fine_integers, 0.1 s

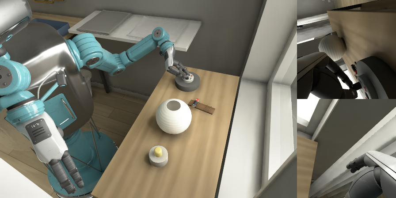R 507 49 235, 0 0 -100, 100 0 0, 96, tips 15 -12 123, 21 106 124, 4 106 125. L 268 601 68, 72 47 -51, -53 84 2, 3, tips 16 -32 125, 16 -56 126, 7 -45 65. Base. Camera 798 122 640, -62 32 -71, 53 84 -9
50654,4896,23496,-22217,-22193,4,9600,1502,-1200,12308,2122,10562,12425,404,10632,12533,26808,60129,6818,-5781,20419,3606,330,1551,-3217,12468,1615,-5632,12575,661,-4462,6547,0,0,0

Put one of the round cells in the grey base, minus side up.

50625,4868,23505,-22217,-22193,3,9600,1500,-1198,12309,2123,10560,12426,403,10630,12534,26803,60134,5974,-5788,20425,3612,45,1643,-3853,12322,1702,-5051,12388,659,-4459,6557,8,-5,2
